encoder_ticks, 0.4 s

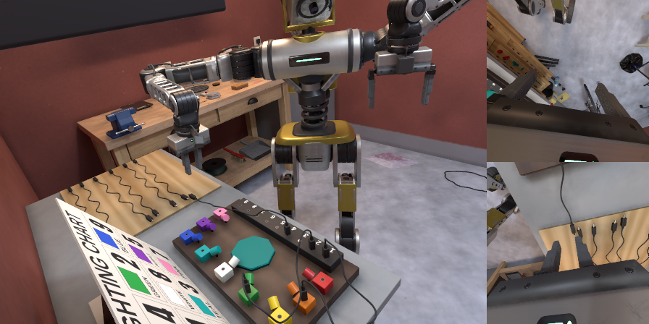R joints 89 74 -94 120 -95 95 -9, 349 -339 127, -8 -14 -99, 82 -57 1, 28. L joints -12 128 34 140 -53 73 -121, 262 219 260, 0 0 -100, 0 100 0, 110. Torso joints 464. Base. Camera 1038 44 524, -84 -27 -47, -23 96 -15
3066,2886,974,3411,968,3129,1945,28,1909,3500,2434,3638,1450,2881,677,110,464,0,0,2048

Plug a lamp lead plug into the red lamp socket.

3055,2914,965,3409,953,3146,1910,28,1909,3500,2434,3638,1450,2881,677,110,464,0,0,2048
